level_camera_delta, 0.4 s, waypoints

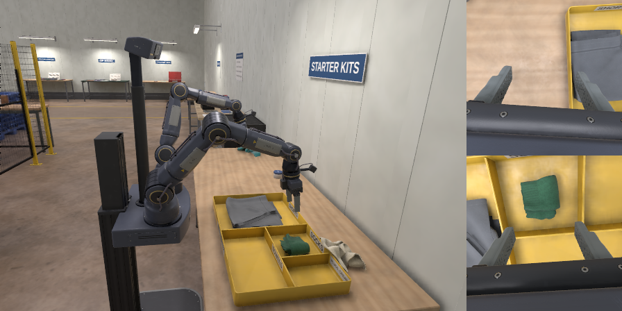R 259 540 1075, 14 99 2, 16 0 -99, 80. L 97 428 1634, 37 93 1, 2 0 -100, 84. Base. Camera 1594, 1 30 95, 100 -2 0

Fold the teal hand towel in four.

R500500501500500500500 L500500501 B503540500
